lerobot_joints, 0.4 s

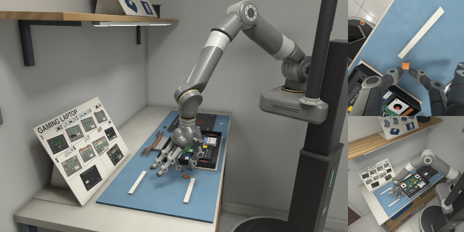R joints -61 51 16 93 -31 45 7, 235 562 58, 0 0 -100, 37 93 0, 12, tips 0 -19 176, 30 124 158, 0 17 178, -30 122 159. Torso joints 872. Base. Camera -390 1315 593, 64 -70 -32, -73 -68 2
{"j1.pos": -61.1, "j2.pos": 51.3, "j3.pos": 15.7, "j4.pos": 93.1, "j5.pos": -31.1, "j6.pos": 44.5, "j7.pos": 7.0, "grip.pos": 8, "thumb_x.pos": 0.0, "thumb_y.pos": -18.9, "thumb_z.pos": 175.9, "index_x.pos": 30.3, "index_y.pos": 123.7, "index_z.pos": 158.0, "middle_x.pos": 0.0, "middle_y.pos": 16.9, "middle_z.pos": 177.9, "ring_x.pos": -30.3, "ring_y.pos": 122.4, "ring_z.pos": 159.1, "t1.pos": 872.5, "forward.pos": 0.0, "left.pos": 0.0, "turn_left.pos": 0.0}

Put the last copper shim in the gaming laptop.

{"j1.pos": -61.1, "j2.pos": 51.6, "j3.pos": 15.6, "j4.pos": 93.1, "j5.pos": -31.0, "j6.pos": 44.2, "j7.pos": 7.2, "grip.pos": 8, "thumb_x.pos": 0.0, "thumb_y.pos": -18.4, "thumb_z.pos": 175.7, "index_x.pos": 30.3, "index_y.pos": 124.8, "index_z.pos": 157.2, "middle_x.pos": 0.0, "middle_y.pos": 16.6, "middle_z.pos": 177.8, "ring_x.pos": -30.3, "ring_y.pos": 125.1, "ring_z.pos": 156.5, "t1.pos": 872.4, "forward.pos": 0.0, "left.pos": 0.0, "turn_left.pos": 0.0}
